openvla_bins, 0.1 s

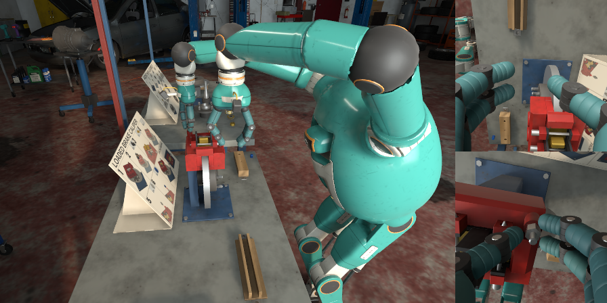R -132 -88 954, 1 87 49, -32 -46 83, 14, tips 0 -16 145, 12 15 146, -12 15 147. L 9 -30 707, 0 87 49, -100 5 -9, 30, tips 0 24 145, 12 -23 147, -12 -23 147. Base. Camera 686, -1 -87 -49

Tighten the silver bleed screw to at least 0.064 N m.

128 128 128 128 89 106 29 128 128 128 128 128 128 128 128 128 128 128 128 128 128 128 60 128 128 128 128 128 128 128 128 128 128 128 128
